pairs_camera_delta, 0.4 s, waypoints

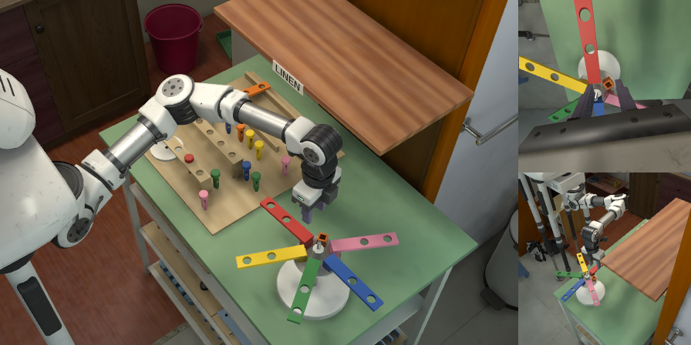R 122 87 1442, 0 63 77, 66 -58 48, 38. Camera 1411, 1 -63 -77

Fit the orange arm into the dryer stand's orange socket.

position x=-61 y=-78 z=+116 rotation rx=-2.1 ry=-8.6 rz=-14.7
